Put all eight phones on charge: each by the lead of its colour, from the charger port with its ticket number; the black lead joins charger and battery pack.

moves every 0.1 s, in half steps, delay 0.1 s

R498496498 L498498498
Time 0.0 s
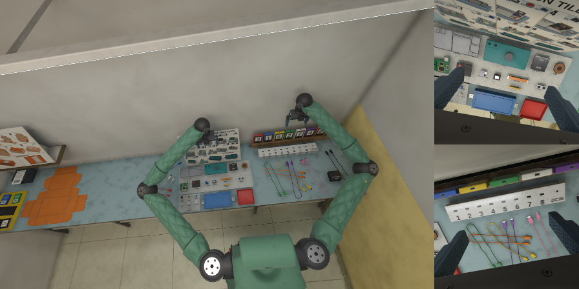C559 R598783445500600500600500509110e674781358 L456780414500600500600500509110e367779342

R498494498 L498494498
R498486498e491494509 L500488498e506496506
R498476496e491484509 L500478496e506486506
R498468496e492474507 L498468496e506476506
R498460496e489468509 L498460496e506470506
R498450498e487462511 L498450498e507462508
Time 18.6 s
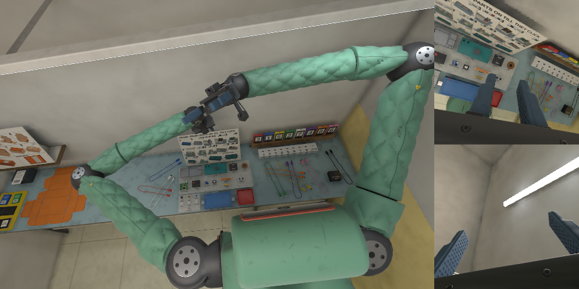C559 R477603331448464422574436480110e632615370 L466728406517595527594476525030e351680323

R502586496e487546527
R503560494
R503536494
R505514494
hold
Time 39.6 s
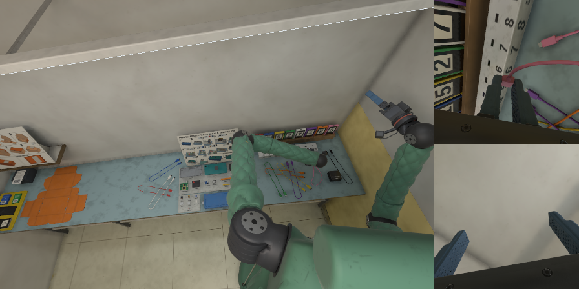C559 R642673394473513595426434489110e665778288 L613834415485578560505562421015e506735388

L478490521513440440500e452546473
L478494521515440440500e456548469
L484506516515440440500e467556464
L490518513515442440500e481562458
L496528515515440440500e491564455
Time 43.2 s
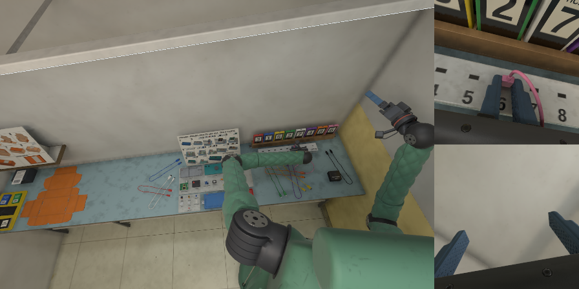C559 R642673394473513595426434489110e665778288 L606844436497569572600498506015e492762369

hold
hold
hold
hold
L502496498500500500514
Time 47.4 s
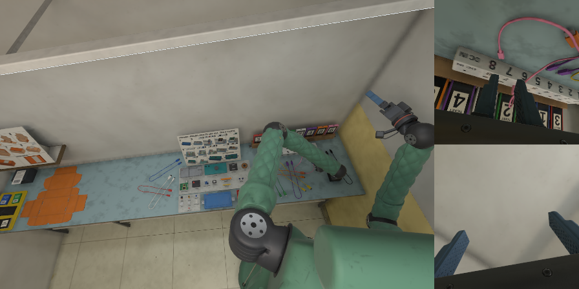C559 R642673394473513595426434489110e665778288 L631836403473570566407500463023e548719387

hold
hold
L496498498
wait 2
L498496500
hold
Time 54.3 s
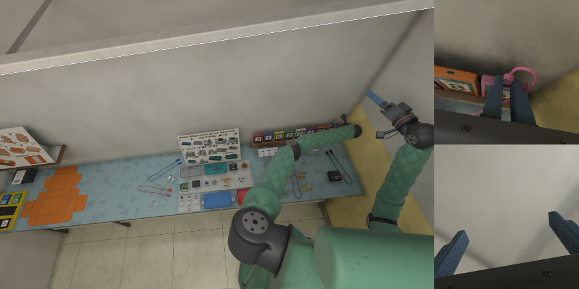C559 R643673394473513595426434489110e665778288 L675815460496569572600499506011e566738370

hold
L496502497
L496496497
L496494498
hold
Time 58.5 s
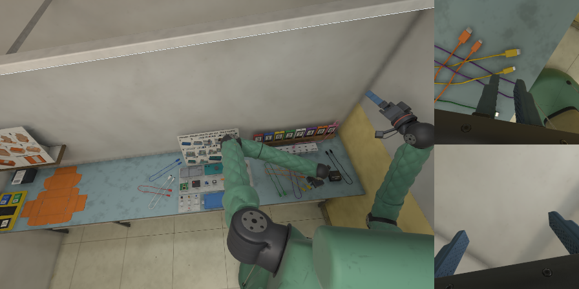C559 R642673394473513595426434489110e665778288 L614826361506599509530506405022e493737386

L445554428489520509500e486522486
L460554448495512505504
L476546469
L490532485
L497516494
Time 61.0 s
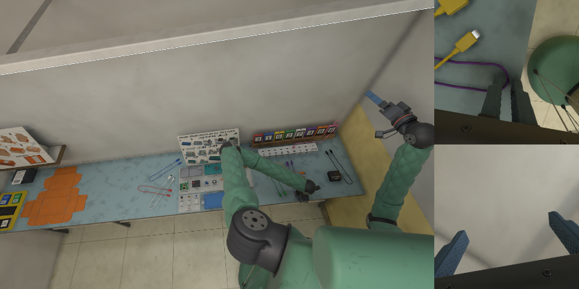C559 R642673394473514595426434489110e665778288 L599856345500600500497500400014e491747380

hold
L500498496500500500496
hold
L500498498500500502496
L502498498500500502497
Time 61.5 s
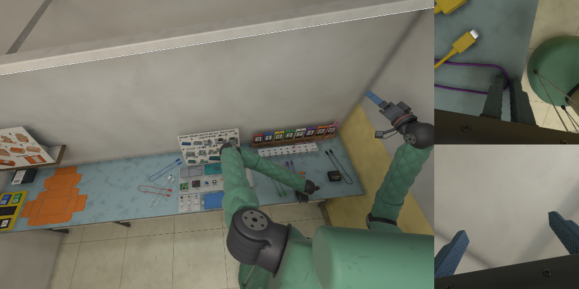C559 R642673394473513595426434489110e665778288 L599857345500600500498500400009e490748379

L502498498500500500500
L502498498500500498497
hold
hold
hold
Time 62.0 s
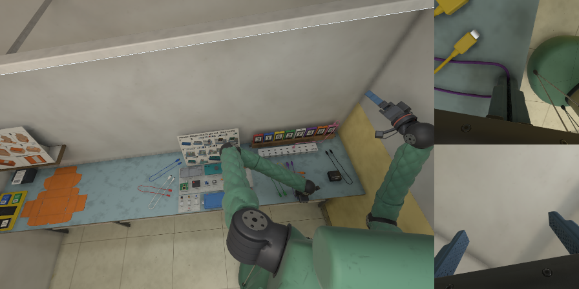C559 R642673394473513595426434489110e665778288 L599857345500600500498500400003e491748379

hold
L500498496500500502505
hold
L500494500
L500490502
L501482508
L502472514
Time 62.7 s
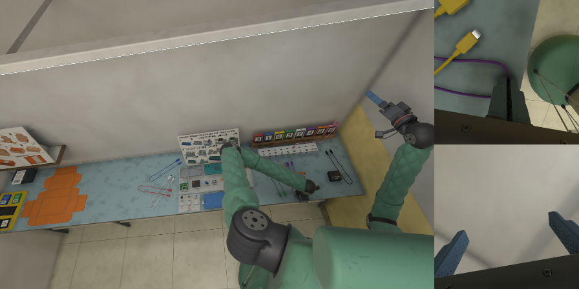C559 R642673394473513595426434489110e665778288 L599856345499600500498500400003e491748380

L503458522
L502448530
L503436538e495458523
L505428546e495452525
L507418556e493448525
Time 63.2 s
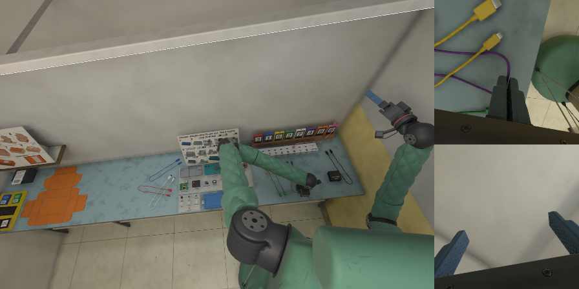C559 R642673394473513595426434489110e665778288 L599844352499600500498500400003e488740384

L507414562e491448525
L508412568e491446523
L509412573e493444523
L509412577
L511414577
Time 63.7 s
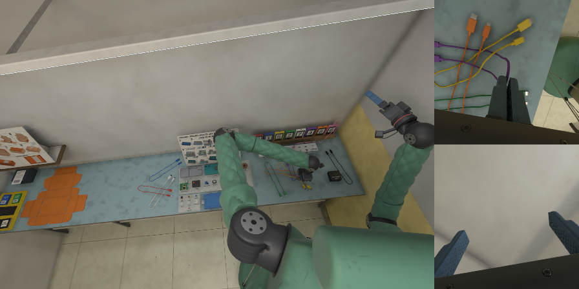C559 R642673394473513595426434489110e665778288 L601822370499600499498499400003e484725390

L511418577
L509418575
L508418566e504456514
L508420551e506456513
L506428534e507464511
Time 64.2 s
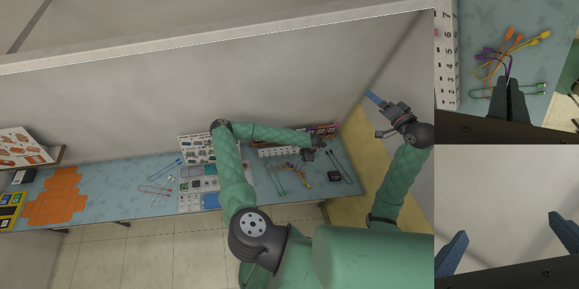C559 R642673394473514595426434489110e665778288 L603800391499600499498499400003e482712394

L504434520
L503442510
L502454500
L501466490
L500476484
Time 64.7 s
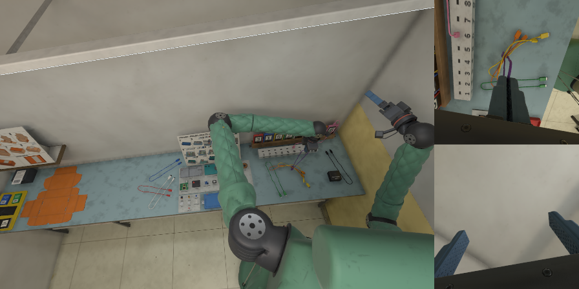C559 R642673394473513595426434489110e665778288 L604785397499600500498499400003e481704396

L500484486
L501490490
hold
hold
hold
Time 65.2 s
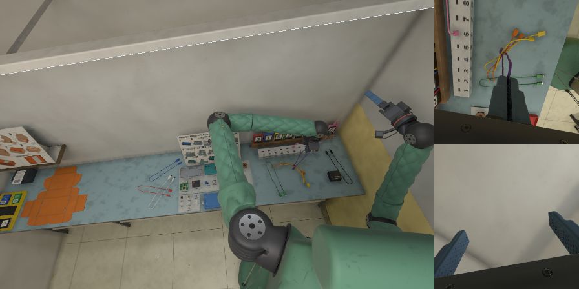C559 R642673394473513595426434489110e665778288 L604781395499600500498500400003e481703396

hold
hold
hold
hold
L502496496500508500500
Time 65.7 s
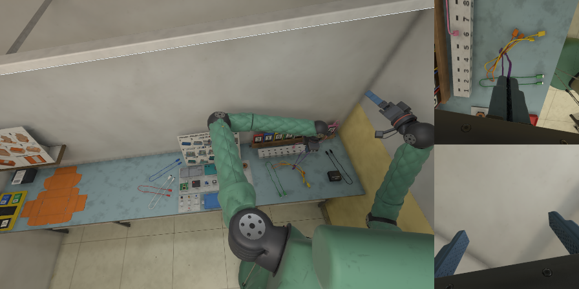C559 R642673394473514595426434489110e665778288 L604781395499600499498499400003e481703396

L502496496500518500500
L500498496500532500500
L500498498500546498500e510492503
L502496498500562498500
L502494498500570500500
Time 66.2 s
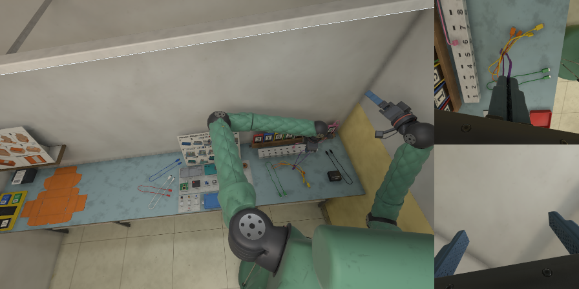C559 R642673394473514595426434489110e665778288 L604781395499600499480499402003e480701396

L500498496500574500500
L502498496500574500500e513490505
L502496496500566500500
L502494498500554500500
L500496498500538500500
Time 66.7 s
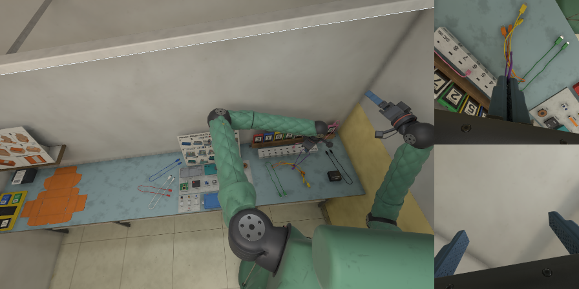C559 R642673394473514595426434489110e665778288 L604781395499600499420499439003e481698397

L500498496500522500500
L500498496502510500500
hold
L502496498500500500500
hold
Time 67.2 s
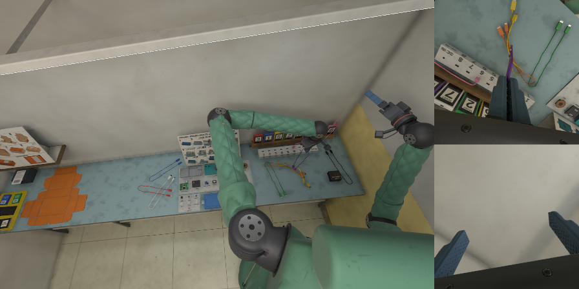C559 R642673394473514595426434489110e665778288 L604781395500600500410500457003e481697397

hold
hold
hold
hold
hold
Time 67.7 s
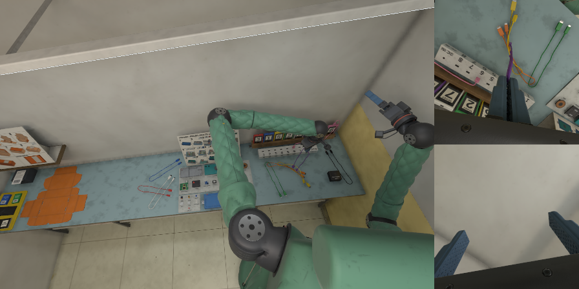C559 R642673394473514595426434489110e665778288 L604781395500600500410499457003e481697397

hold
hold
hold
hold
hold
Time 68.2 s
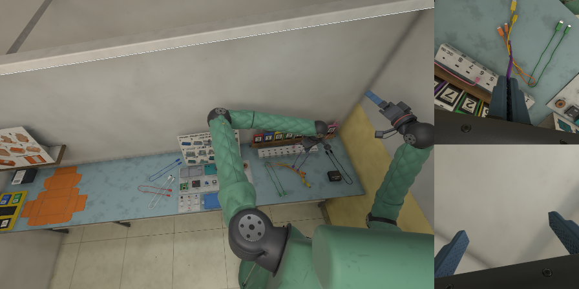C559 R642673394473514595426434489110e665778288 L604781395500600500410499456003e481697397

hold
hold
hold
hold
L499496494500494500500
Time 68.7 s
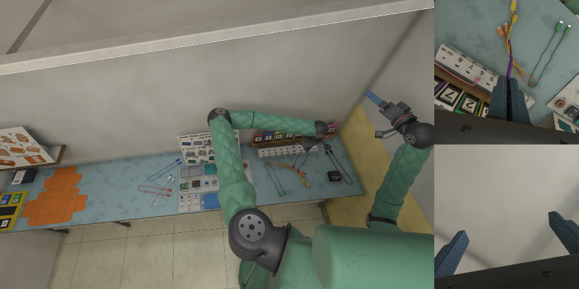C559 R642673394473514595426434489110e665778288 L604781395500600500410499456003e481697397

L495496491500484500500
L490496487500470500500e502502500
L488494483500454500500e496504498
L483492480500440500500
L479494476500432502500
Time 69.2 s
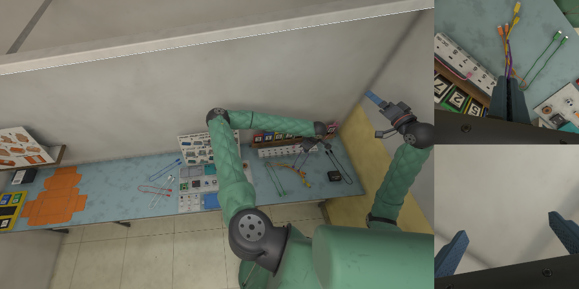C559 R642673394473514595426434489110e665778288 L602781393500600499422499438003e479697397

L481494478500436502500
L485494480500444500500
L490496485500462500500
L495496491500478502500
L499496494500490502500
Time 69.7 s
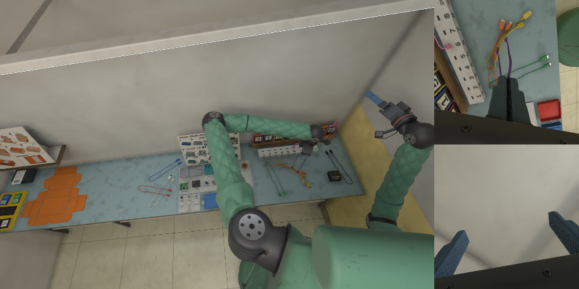C559 R642673394473513595426434489110e665778288 L598780388500600499464499407003e474701395

hold
hold
hold
hold
hold
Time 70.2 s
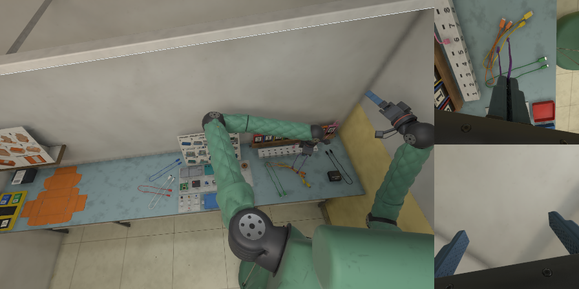C559 R642673394473514595426434489110e665778288 L597780388499600499468499405003e474701395

hold
hold
hold
hold
hold
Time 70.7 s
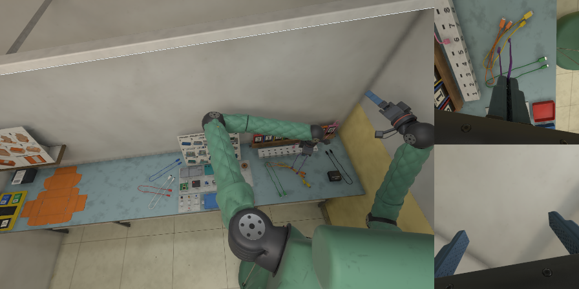C559 R642673394473514595426434489110e665778288 L597780388499600499468499405003e474701395

hold
hold
hold
L500488496
L500476496
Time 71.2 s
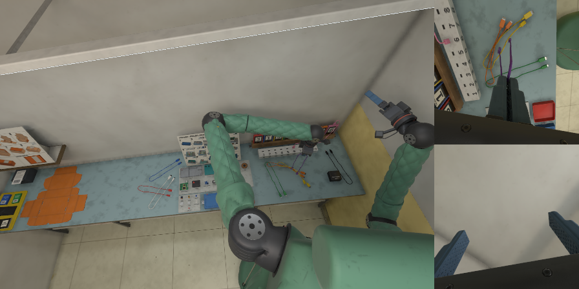C559 R642673394473514595426434489110e665778288 L597780388499600499468499405003e474701395

L502458498e505480505
L502448498e503476506
L500454496e504484503
L502470496e504490503
L504484498
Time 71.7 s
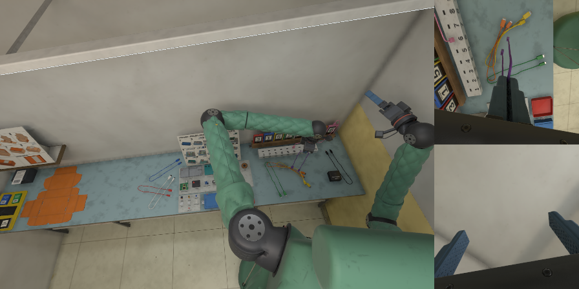C559 R642673394473513595426434489110e665778288 L597770388499600499468499405003e473696396

L508492499
L514496500502502500500
L520498500502506500500
L526498501500514500500
L535498504500520500500
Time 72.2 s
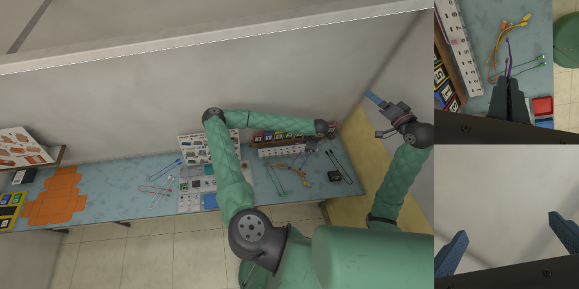C559 R642673394473514595426434489110e665778288 L600769388499600500466499406003e476695397

L545498507500526500500
L551500508502530500500
L559500509502538498500
L566500510500546498500
L572500512500554500500e584496508
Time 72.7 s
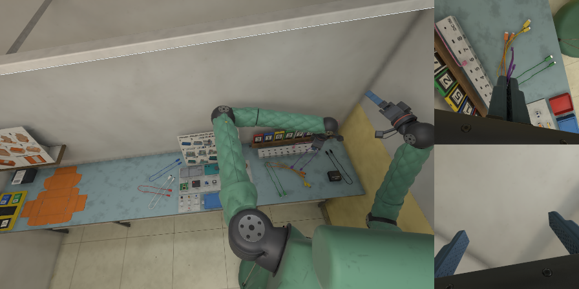C559 R642673394473514595426434489110e665778288 L612769391499600500443500418003e488695399

L576502511502556500500
L580504513502560500500
L582506514502564500500
L585508518502560498500
L585512518500556498500
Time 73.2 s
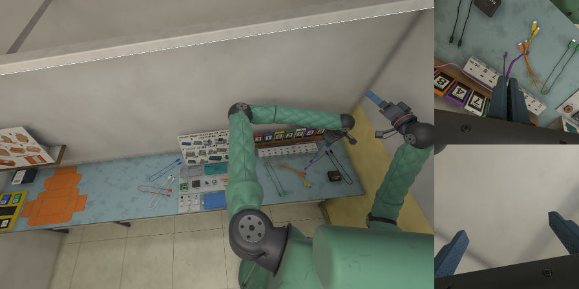C559 R642673394473514595426434489110e665778288 L631771395499600500411499455003e509694400

L573518519500548500500e585510490
L563524521502542500500
L545530521502534498500
L525536521502528498500
L503542522502522500500
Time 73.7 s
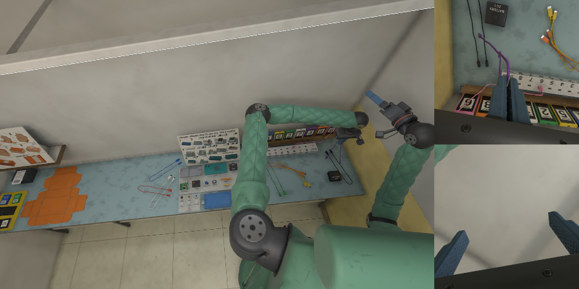C559 R642673394473513595426434489110e665778288 L651776401499600500400499500003e527696398

L486544522500514500500
L468550522500508498500
L450556522e476530499
L432560518
L419562516500500500500
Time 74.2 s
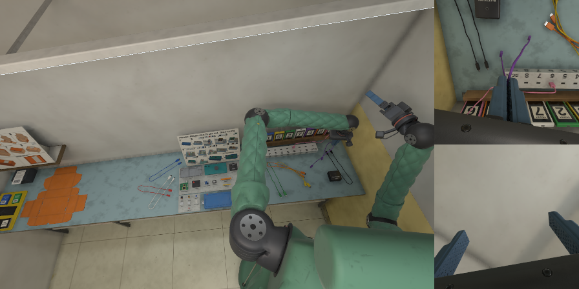C559 R642673394473513595426434489110e665778288 L647792408500600501401500515003e524703397

L411570513
L407572511
L411572511e445534493
L411578511e451532492
L419578510
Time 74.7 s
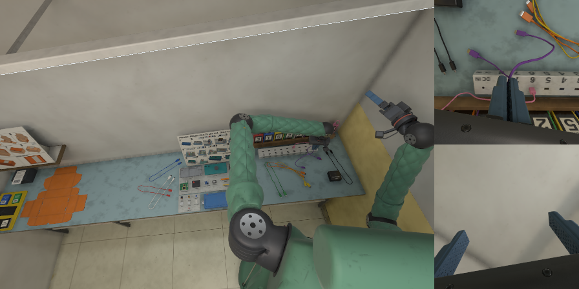C559 R642673394473513595426434489110e665778288 L626809412500600500401500515003e505711397

L419582510
L421582510
L425582509
L430576508e478534486
L434570508
